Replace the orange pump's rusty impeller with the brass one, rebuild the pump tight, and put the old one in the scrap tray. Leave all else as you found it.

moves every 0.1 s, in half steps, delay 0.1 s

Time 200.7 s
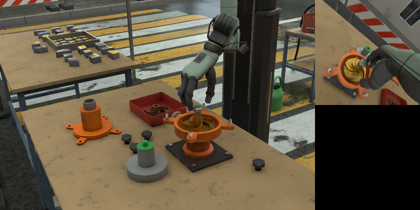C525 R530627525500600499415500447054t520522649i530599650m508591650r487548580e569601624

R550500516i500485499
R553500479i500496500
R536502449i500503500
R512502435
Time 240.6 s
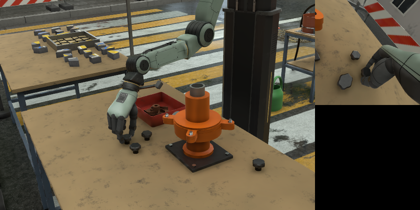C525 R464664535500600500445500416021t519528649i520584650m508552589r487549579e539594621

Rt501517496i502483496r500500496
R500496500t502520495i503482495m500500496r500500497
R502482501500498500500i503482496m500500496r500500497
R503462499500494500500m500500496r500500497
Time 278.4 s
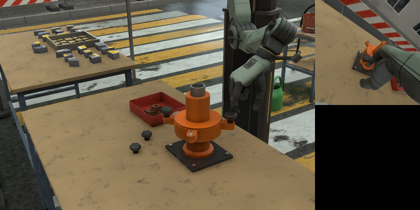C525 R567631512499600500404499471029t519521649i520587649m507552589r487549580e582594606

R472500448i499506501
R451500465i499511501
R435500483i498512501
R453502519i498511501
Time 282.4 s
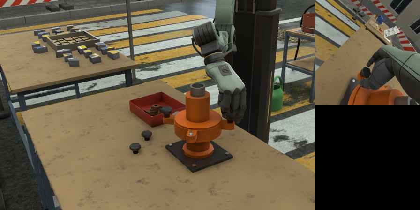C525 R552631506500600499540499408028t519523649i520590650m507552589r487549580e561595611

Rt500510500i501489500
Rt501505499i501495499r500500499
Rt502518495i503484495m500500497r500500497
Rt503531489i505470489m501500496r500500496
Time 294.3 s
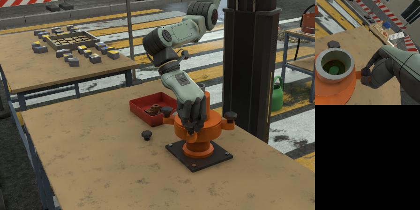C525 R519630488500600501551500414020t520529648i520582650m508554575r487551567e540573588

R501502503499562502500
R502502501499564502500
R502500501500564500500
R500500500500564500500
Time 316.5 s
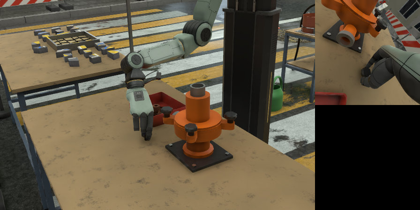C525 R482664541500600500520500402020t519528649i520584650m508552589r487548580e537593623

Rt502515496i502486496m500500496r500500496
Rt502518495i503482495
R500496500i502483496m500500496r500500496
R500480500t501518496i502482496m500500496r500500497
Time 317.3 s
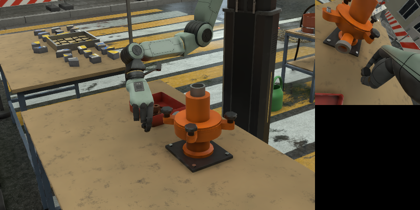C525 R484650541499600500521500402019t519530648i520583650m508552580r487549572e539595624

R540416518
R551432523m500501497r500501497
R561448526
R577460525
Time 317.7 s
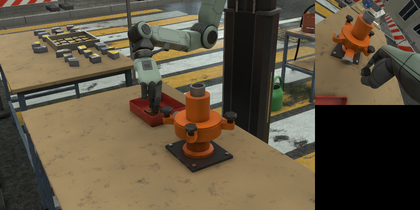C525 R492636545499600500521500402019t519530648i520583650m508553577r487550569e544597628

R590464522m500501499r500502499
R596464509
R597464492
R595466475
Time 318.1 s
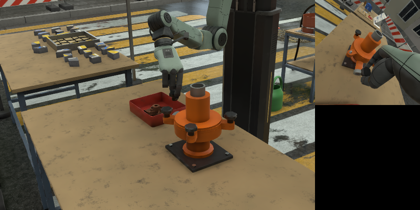C525 R515626548499600500521500402019t519530648i520583650m508554576r487552567e557602635

R589470464
R578484463
R562500468
R539516479
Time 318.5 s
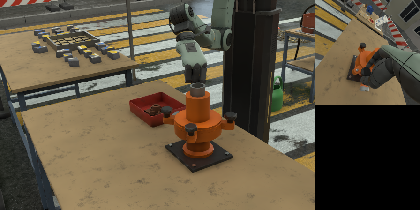C525 R532623540499600501521501402019t519530648i520583650m508554576r487552567e562603634

R521524488
R506516496
R500504500
R500500500
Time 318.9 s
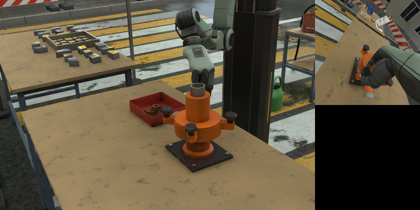C525 R534626539500600500521501402019t519530648i520583650m508554576r487552567e563603634

hold
hold
R500504500
R500508500
R502508501
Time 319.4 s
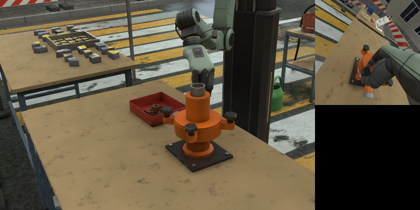C525 R535627539500600500521500402019t519530648i520583650m508554576r487552567e564603635

R502508501
R500508500
R500508500
R500508500
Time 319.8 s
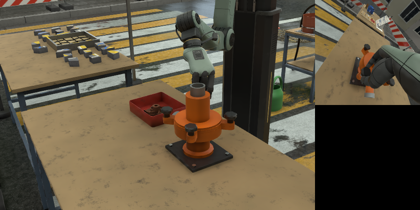C525 R535628539500600500521500402019t519530648i520583650m508554576r487552567e564604635

R500508500500504500500
R500504500500526500500
R500502500500548500500
R502500501499562502500
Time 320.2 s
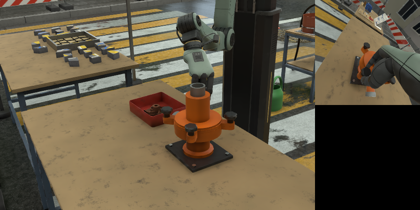C525 R535630539500600501513501401020t519530648i520583650m508554576r487552567e565604637

R502500501499566502500
R500500500500566500500
R500500500500566500500
R500500500500568500500
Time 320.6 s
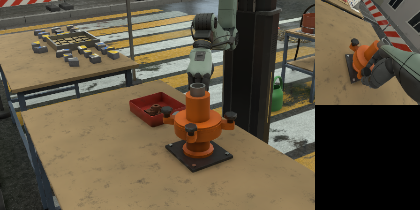C525 R535630539500600501460501408020t518530648i520583650m508554576r487552567e571605642

R500500500500568500500
R500500500502570501500
R500500500502570501500
R502500501500568500500
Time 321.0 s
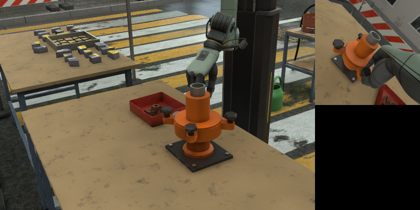C525 R535630539500600501419501441019t519530648i520583650m508554576r487552567e572604637

R502500501500562500500
R500496500502540501500
R500492500
R500490500501502498500
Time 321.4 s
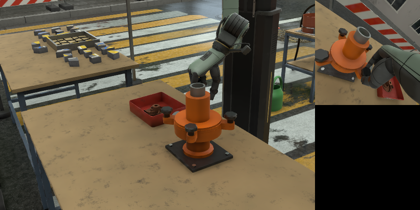C525 R535630539500600500403500475019t519530648i520583650m508554576r487552567e572603630

R499498502500500500500
R502500501
R502498501t503518495
hold
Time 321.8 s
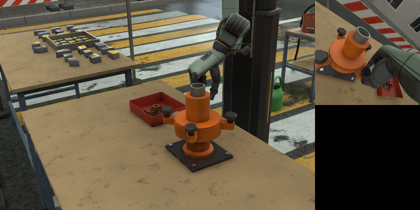C525 R535630539500600501403500475019t519530648i520583650m508554576r487552567e572603630

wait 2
Rt503517496i503483495
Rt501508498i501492498
Rt499500500i500500501
Rt500499500i500501500
Rt500499500
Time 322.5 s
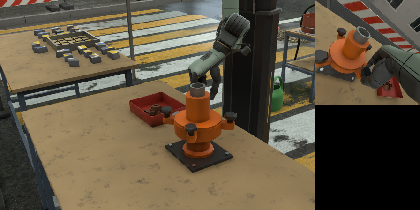C525 R535630539500600501403500475022t519528648i520585650m508554576r487552567e572603630

Rt500499500i500500499
Rt500499500i500501500
Rt500495500i499505500m500500501r500499501
Rt500494500i499506500m500499506r500498505
Ri500504500m500498509r500497508
Rm500498509r500497508
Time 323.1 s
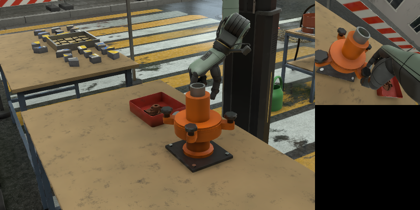C525 R535630539500600501403500475029t519523648i519591650m508553579r487550570e572603630

Rm500500507r500499506
Rm500500505r500500504
R512500517r500500503
R530498544498500499500t501500500m500500502
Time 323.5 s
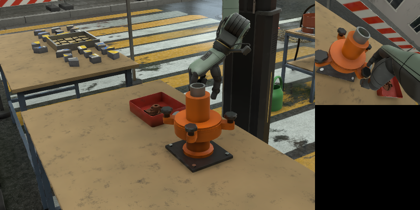C525 R535630539500600501403500475031t519522648i520591650m508552588r487549578e573603631

R539496548
R544498533i500495499
R547500503i501492499
R544502475i501492499
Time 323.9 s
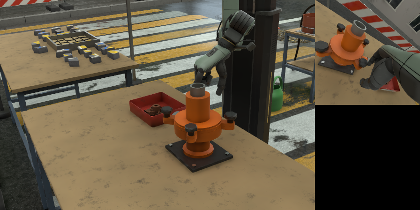C525 R543629547500600499403500475032t520522648i518595650m508552589r487548580e575605638

R530502452i502493500
R511502436
R486502446i500503501
R466502465i500505501
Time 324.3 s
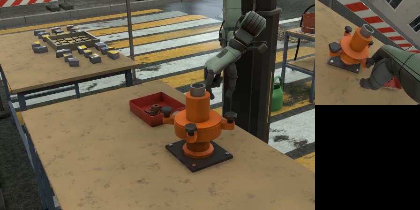C525 R548629540500600500403500475027t520522648i520584649m508552589r487548580e576603631

R456500494i499506501
R455500523i499508501
R466500546i497509501
R481502566i497507500
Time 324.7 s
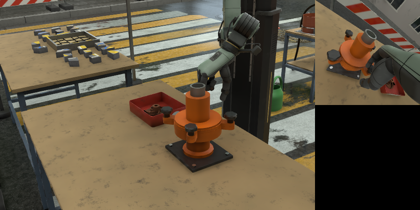C525 R540629536500600499404500473031t520522648i523593651m508552589r487548580e573603631

R508502562i497496500
R531502542i498491499
R544502510i498491499
R545504480i499493499
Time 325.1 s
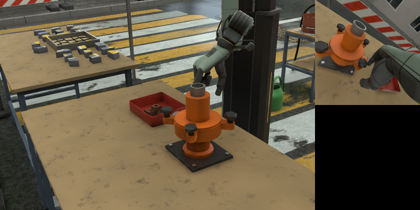C525 R542629547500600499403500475032t520522648i518594650m508552589r487548580e575605639

R534502459i500494500
R516502441
R492502443i499503501
R472502457i499507501
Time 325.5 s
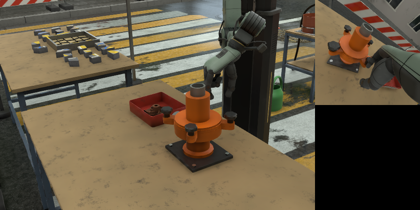C525 R548630539500600500403500475027t520522648i520584649m508552589r487548580e576603630

R456502485i499508501
R451500514i499509501
R461502539i498510500
R476502562i496510500
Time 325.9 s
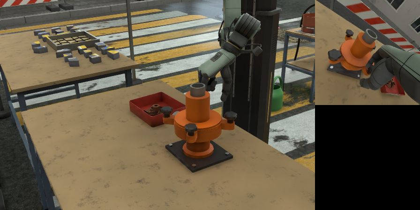C525 R541630535500600499404500474030t520522648i522591651m508552589r487548580e574603630

R500502564i496499499
R525502548i498493500
R540502518i499493500
R546504489i500494500
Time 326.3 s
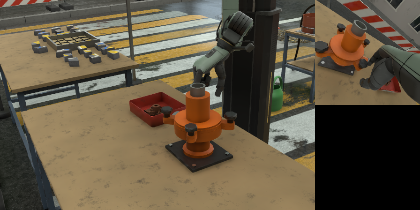C525 R542630547500600499403500475033t520522648i518596650m508552589r487548580e575605639

R536502464i501493499
R521502444i501494499
R500502437
R478502449i499505501
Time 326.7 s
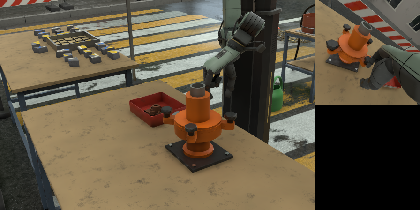C525 R548630540500600500403500476027t520522648i520584649m508552589r487548580e576603631

R460502476i499507501
R451500505i499508501
R457500532i498508501
R471502555i497508501
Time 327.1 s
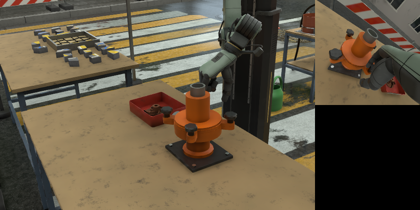C525 R542630535500600500403500474028t520522648i522586649m508552589r487548580e574603628

R493504564
R518502554i498493500
R522500537i500491500
R509500527i500492499
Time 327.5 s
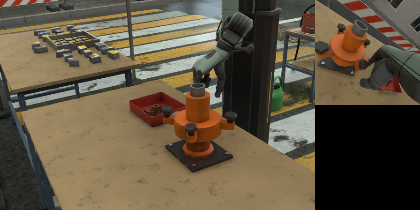C525 R541630547500600499403500475033t520522648i518596650m508552589r487548580e574605640

R497500519i501496499
hold
hold
hold
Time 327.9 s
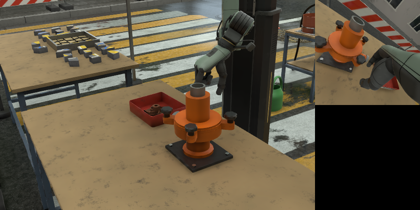C525 R541630550500600500403500475030t520522648i519590649m508552589r487548580e574605642

hold
hold
R534502490
R562502477
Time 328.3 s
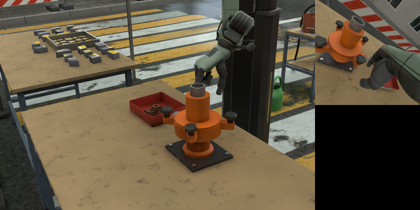C525 R542630550500600500403500475030t520522648i519590649m508552589r487548580e575605641

R541500458
R500500442
R478502440
R467502450i500506501
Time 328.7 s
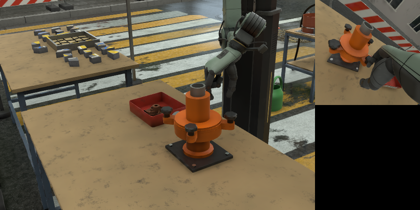C525 R548630540500600500403500475027t520522648i520583649m508552589r487548580e575603631

R444502468i499510502
R434502490i499513502
R461502525i498511501
R499500553i499503500
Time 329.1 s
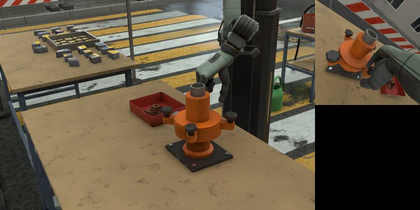C525 R539631534500600500403501475030t520522648i520591650m508552589r487548580e573602627

R519498561i500497500
R529500554i500492499
R552502535i501486499
R566500510i502485499
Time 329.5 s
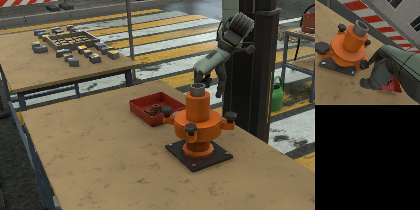C525 R542631547500600500403500475035t520522648i518599650m508552589r487548580e575605639

R540500473i502487499
R501502445i501497500
R478502440i500502500
R468500451i499507501
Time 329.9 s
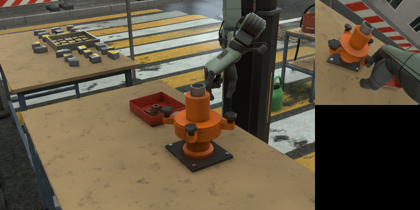C525 R548631540500600500403500475026t520522648i521582648m508552589r487548580e575603631

R448500470i499511502
R436502491i498514502
R461502525i498511501
R497500552i499505500
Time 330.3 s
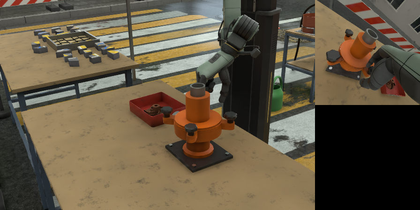C525 R538631535501600500403501475031t520522648i520592650m508552589r487548580e573603629

R519498561i500498500
R530500553i500493499
R552502535i501486499
R568500511i502485499
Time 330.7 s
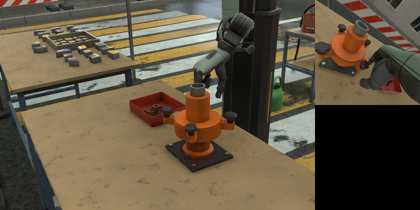C525 R542631546500600499403500475035t520522648i518599650m508552589r487548580e575605639

R542500474i502484499
R501500445i501494500
R478502440i500502501
R468502451i500508501
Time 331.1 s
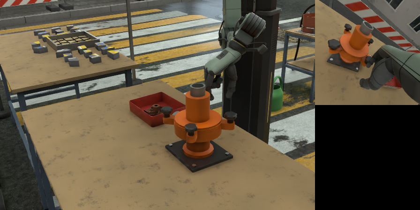C525 R548631540500600500403500475026t520522648i520581648m508552589r487548580e575603631

R448502470i499512502
R435500488i498514501
R444500515i497513501
R467500531498498499500i499504500
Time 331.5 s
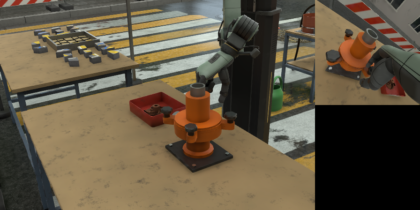C525 R539631534500600500403500475030t520522648i520590650m508552589r487548580e573602627

R488500525499476502500i500498500
R499500511499454502500i501496500
R502500501500438500500i500496500
R498500499500430500500i500498500
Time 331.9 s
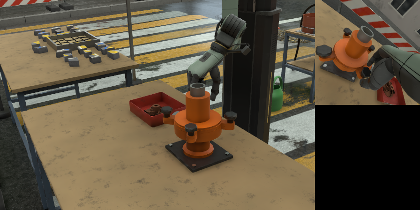C525 R535631539500600500412501453031t520522648i520592650m508552589r487548580e572605637

R498500499500430500500
R499500502498432499500
R500500500498434499500
R500502500498434499500
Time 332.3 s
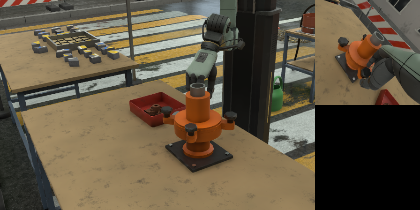C525 R534631539500600501448501414031t520522648i519591650m508552589r487548580e571605642

R500500500500434500500
R500500500500432500500
R500500500500430500500
R498500499500430500500
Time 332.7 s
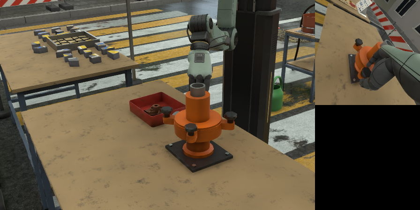C525 R535631539500600501491501400031t520522648i519591650m508552589r487548580e568605641

R498500499501426498500
R500500500501422498500
R499500502501428498500
R499500502501438498500
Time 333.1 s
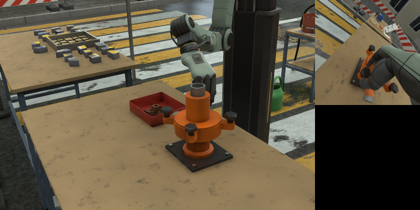C525 R535631538500600500546500411031t520522648i519591650m508552589r487548580e560602631

R500500500502462501500
R500500500502486501500
hold
hold
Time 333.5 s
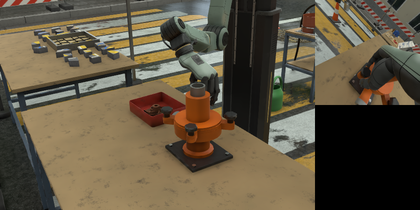C525 R535631539500600500570500429031t520522648i519591650m508552589r487548580e555600625

Ri500499500
Rt500504500i500495500
Rt500507500i501492500
Rt500510500i501490500
